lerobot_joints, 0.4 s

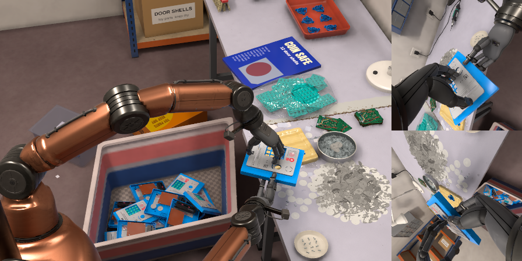R joints 19 89 60 67 -23 9 109, 687 130 130, 49 79 37, 20 31 -93, 0, tips 14 33 104, 17 42 104, 4 47 105, -11 42 101. L joints -16 58 -43 56 38 50 -54, 669 189 158, -10 11 -99, -87 47 14, 59, tips 12 -4 104, 18 -75 105, 3 -75 105, -11 -75 102. Torso joints 14. Camera 283 -954 1419, 12 71 -70, 98 -19 -2
{"right_j1.pos": 19.1, "right_j2.pos": 89.3, "right_j3.pos": 60.3, "right_j4.pos": 66.6, "right_j5.pos": -22.6, "right_j6.pos": 9.0, "right_j7.pos": 109.0, "right_grip.pos": 0, "right_thumb_x.pos": 13.8, "right_thumb_y.pos": 33.2, "right_thumb_z.pos": 103.9, "right_index_x.pos": 17.1, "right_index_y.pos": 42.4, "right_index_z.pos": 104.4, "right_middle_x.pos": 4.4, "right_middle_y.pos": 46.9, "right_middle_z.pos": 104.7, "right_ring_x.pos": -10.9, "right_ring_y.pos": 41.6, "right_ring_z.pos": 101.4, "left_j1.pos": -16.3, "left_j2.pos": 58.1, "left_j3.pos": -42.6, "left_j4.pos": 55.8, "left_j5.pos": 38.4, "left_j6.pos": 49.8, "left_j7.pos": -54.3, "left_grip.pos": 73, "left_thumb_x.pos": 12.2, "left_thumb_y.pos": -3.8, "left_thumb_z.pos": 104.4, "left_index_x.pos": 17.8, "left_index_y.pos": -75.1, "left_index_z.pos": 105.0, "left_middle_x.pos": 3.2, "left_middle_y.pos": -74.9, "left_middle_z.pos": 105.2, "left_ring_x.pos": -10.8, "left_ring_y.pos": -75.2, "left_ring_z.pos": 102.5, "t1.pos": 13.6}

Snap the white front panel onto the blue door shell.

{"right_j1.pos": 20.7, "right_j2.pos": 92.9, "right_j3.pos": 64.4, "right_j4.pos": 66.1, "right_j5.pos": -23.7, "right_j6.pos": 9.2, "right_j7.pos": 105.7, "right_grip.pos": 0, "right_thumb_x.pos": 16.2, "right_thumb_y.pos": 64.9, "right_thumb_z.pos": 85.0, "right_index_x.pos": 15.5, "right_index_y.pos": 25.2, "right_index_z.pos": 95.1, "right_middle_x.pos": 4.3, "right_middle_y.pos": 36.4, "right_middle_z.pos": 99.3, "right_ring_x.pos": -10.1, "right_ring_y.pos": 38.3, "right_ring_z.pos": 99.9, "left_j1.pos": -16.0, "left_j2.pos": 58.3, "left_j3.pos": -42.0, "left_j4.pos": 56.6, "left_j5.pos": 38.6, "left_j6.pos": 48.7, "left_j7.pos": -54.9, "left_grip.pos": 73, "left_thumb_x.pos": 12.4, "left_thumb_y.pos": -2.9, "left_thumb_z.pos": 104.7, "left_index_x.pos": 17.9, "left_index_y.pos": -75.5, "left_index_z.pos": 105.3, "left_middle_x.pos": 3.3, "left_middle_y.pos": -75.2, "left_middle_z.pos": 105.3, "left_ring_x.pos": -10.7, "left_ring_y.pos": -74.9, "left_ring_z.pos": 102.4, "t1.pos": 13.6}
